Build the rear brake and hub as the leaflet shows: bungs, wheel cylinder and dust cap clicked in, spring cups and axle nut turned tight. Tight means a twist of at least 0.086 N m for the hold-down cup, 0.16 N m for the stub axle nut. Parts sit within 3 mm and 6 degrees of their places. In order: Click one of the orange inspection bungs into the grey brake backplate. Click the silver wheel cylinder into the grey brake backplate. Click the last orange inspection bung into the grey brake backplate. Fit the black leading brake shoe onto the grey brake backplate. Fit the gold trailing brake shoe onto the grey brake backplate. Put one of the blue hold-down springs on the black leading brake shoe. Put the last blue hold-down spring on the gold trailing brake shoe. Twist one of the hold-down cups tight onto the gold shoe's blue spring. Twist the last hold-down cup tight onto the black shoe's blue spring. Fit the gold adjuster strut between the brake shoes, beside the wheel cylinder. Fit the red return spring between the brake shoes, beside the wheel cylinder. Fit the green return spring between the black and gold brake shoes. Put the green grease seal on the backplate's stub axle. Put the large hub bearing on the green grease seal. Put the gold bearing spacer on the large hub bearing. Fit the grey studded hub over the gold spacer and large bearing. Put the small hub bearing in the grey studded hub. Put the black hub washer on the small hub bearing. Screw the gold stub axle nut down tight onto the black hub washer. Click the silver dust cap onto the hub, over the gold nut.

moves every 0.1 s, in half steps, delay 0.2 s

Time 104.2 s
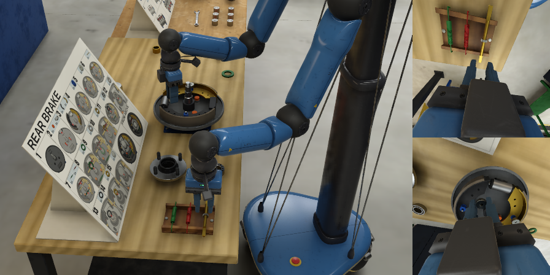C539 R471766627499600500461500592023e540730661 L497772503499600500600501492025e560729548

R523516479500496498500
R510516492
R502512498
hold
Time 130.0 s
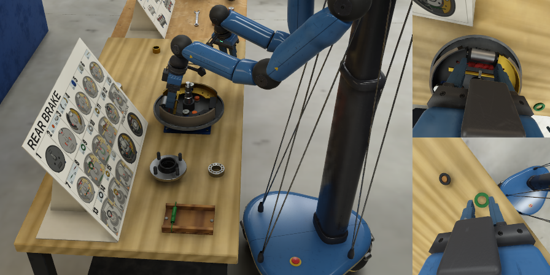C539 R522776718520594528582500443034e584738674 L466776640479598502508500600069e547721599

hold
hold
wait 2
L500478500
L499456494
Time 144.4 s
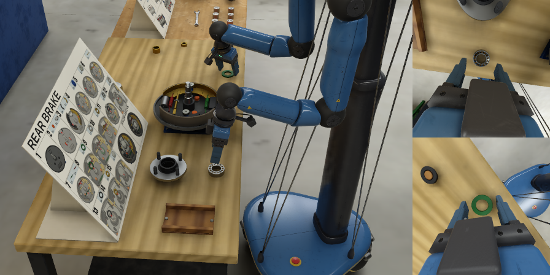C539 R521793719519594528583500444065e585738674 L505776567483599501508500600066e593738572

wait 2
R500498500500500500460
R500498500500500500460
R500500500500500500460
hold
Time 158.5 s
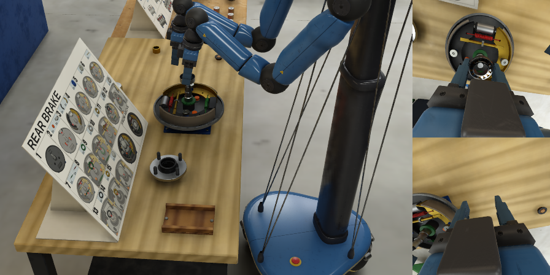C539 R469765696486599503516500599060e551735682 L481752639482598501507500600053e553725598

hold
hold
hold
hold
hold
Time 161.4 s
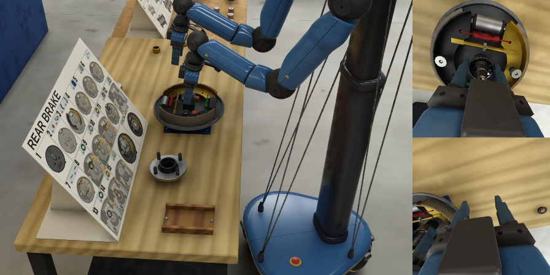C539 R469765696486599503516500599060e551735682 L481772639482598501507500600053e557728595

hold
L500500500500500500500
hold
hold
hold
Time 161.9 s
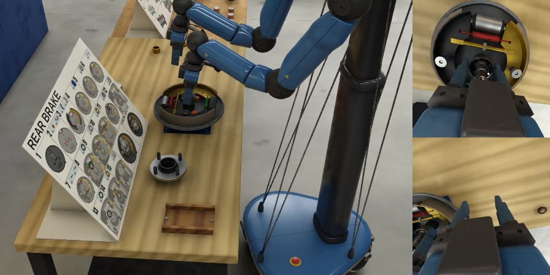C539 R469765696486599503516500599060e551735682 L481772639483598501507500600062e557728596

hold
R491490521500502502487 L500472498
R479486547499504504500 L500444498
R466498578501506506500 L497416493
R456516603502506509500 L494404480
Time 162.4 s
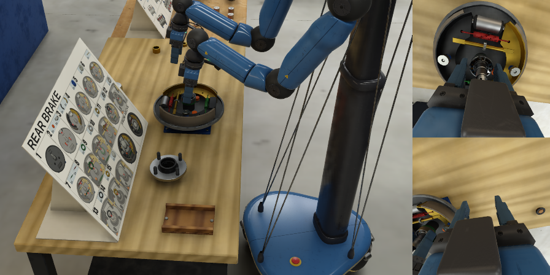C539 R468764699485599503517500598060e550735683 L481768639482598501507500600062e557728596

R451526618504508511500 L490424455500500502500
R450530622504508511500 L485458429501500504500
R450530622504508511500 L479490401501500506500
R448530620504510511500 L476510380500500508500
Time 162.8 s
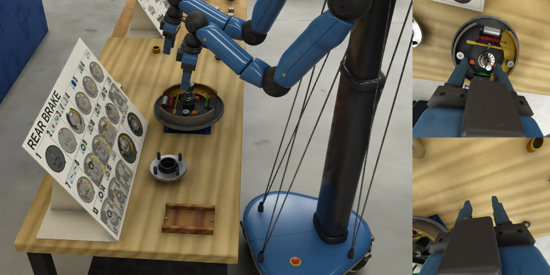C539 R458768722479598504522500597047e543732689 L479751632481598502507500600062e554726596

R449528618506510512500 L475520373500500508500
R451528616506508512500 L475526373500500508500
R458528603504506509500 L475526375498500508500
R466526587505506507500 L474526377498500508500
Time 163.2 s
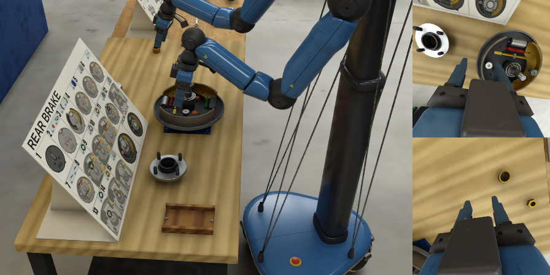C539 R447775748473596508529500596047e533726701 L474753606475597503508499600062e557730585

R476526562503506507500 L474524381500500508500
R483526537 L477524386500500508500
R492520519 L481522401498500508500
R497512505502500502500 L485520421499500506500
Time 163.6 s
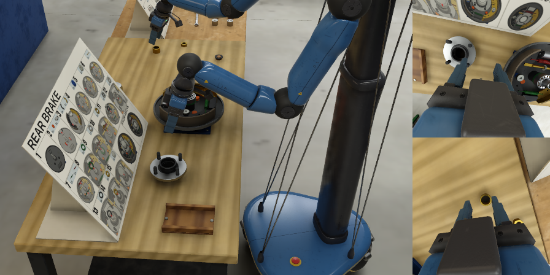C539 R440781765469594510533501595047e524716712 L468759580470595503508499600062e560732575

R500506502 L491520449499500504500
L494520470
L497514487
hold
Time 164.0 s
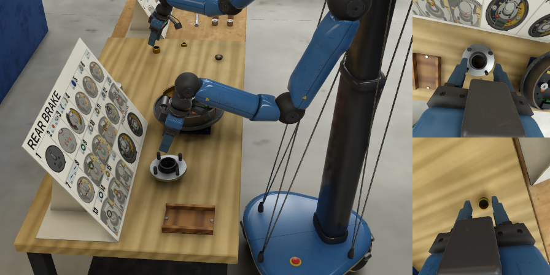C539 R439783766468594511533500595047e523714714 L466764564466594503508500600062e561733570

hold
hold
R504512501 L502500500
R506526501
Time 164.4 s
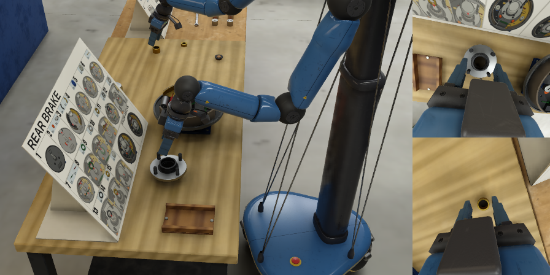C539 R439783766468594511533500595047e523714714 L465765564466594503508500600062e561733569

R506536501
R502540500
R500532500
R500518500
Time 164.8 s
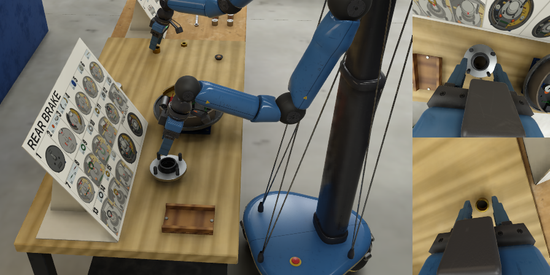C539 R440790766468594511533500595047e522713715 L465765564466594503508500600062e562733569

R502508500
hold
R500498500
hold
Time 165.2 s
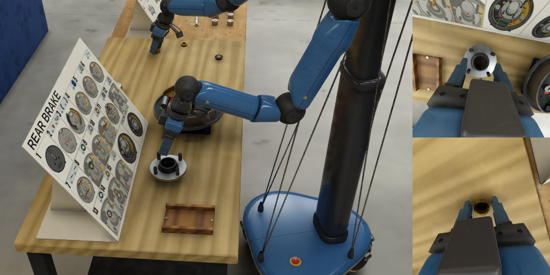C539 R440794766468594511533500595047e520711716 L465765564466594503508500600062e561733569

R500500500500500500460
R500500500500500500460
R500498500500500500460
R500498500500500500460
R500500500500500500466
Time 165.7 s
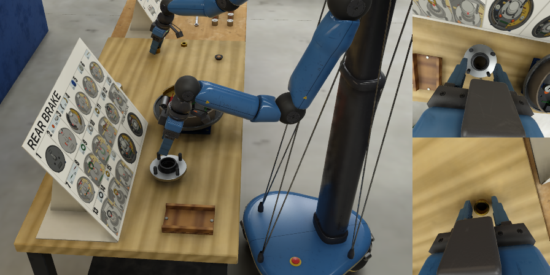C539 R440794766468594511533500595039e520711716 L465765564466594503508500600062e561733569

hold
hold
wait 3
R500488500
R501474496
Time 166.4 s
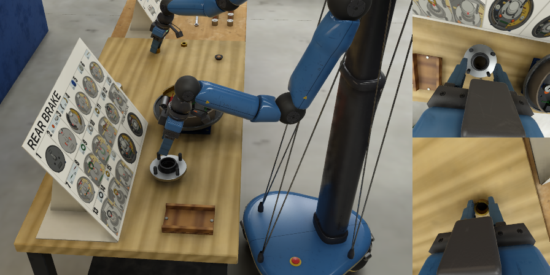C539 R440794767468594511533500595033e520710716 L465765564466594503508500600062e561733569

R508462475502498500500
R517454453500494500500
R525452428500492500500
R531454398500488500500
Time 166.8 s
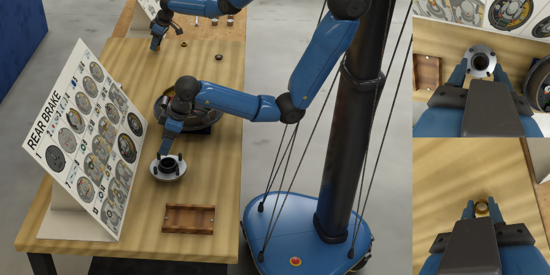C539 R441789764467594511532500595033e524715713 L465765564466594503508500600062e561733569

R537460381500486500500
R538462377500486500500
R538462375498484500500
R538462375498484498500
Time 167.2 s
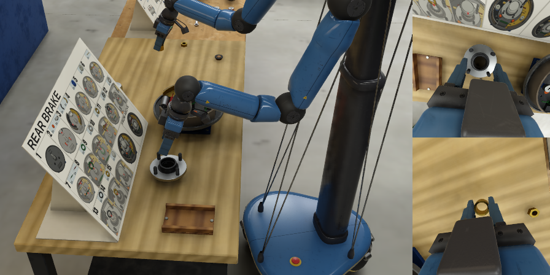C539 R447779744466594509524500597033e536728699 L465765564466594503508500600062e561733569

R538462377498484498500
R538462375498486500500
R538460375498486500500
R538460375498484500500
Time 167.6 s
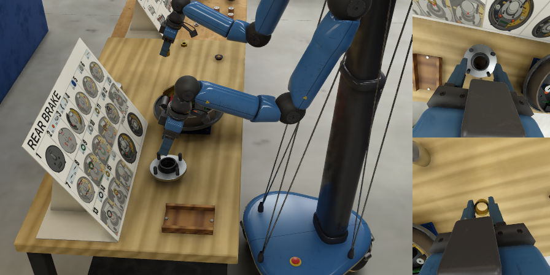C539 R456770717466594505513499599033e548734688 L465765564466594503508500600062e561733569

R536462375500484500500
R536462375500484500500
R538460375498484500500
R538460377498486500500
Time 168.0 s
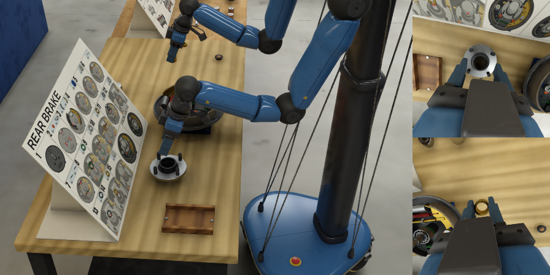C539 R464761691465594502503499600033e557737680 L465765564466594503508500600062e561733569

R538462377498486500500
R538462377498484498500
R536468385498486498500
R531476400498488500500
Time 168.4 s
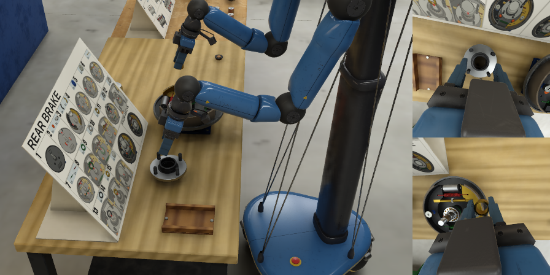C539 R472753664465594498492499600033e561738676 L465765564466594503508500600062e561733569

R524492421498490500500
R516510448498492500500
R509518471
R503516488
